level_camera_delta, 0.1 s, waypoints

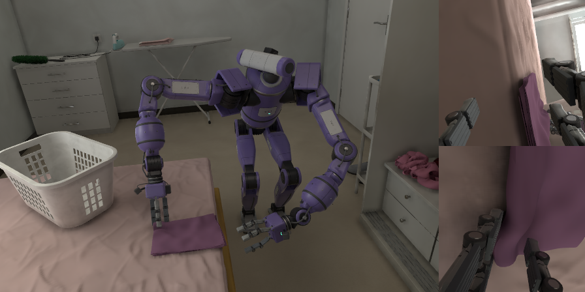R -318 891 1148, 4 91 -42, 8 -42 -90, 34. L 44 923 1029, -93 19 -33, -18 -98 -6, 80. Camera 1375, -3 43 90, 100 7 0

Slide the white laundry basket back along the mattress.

R497496520500500500500 L500500500
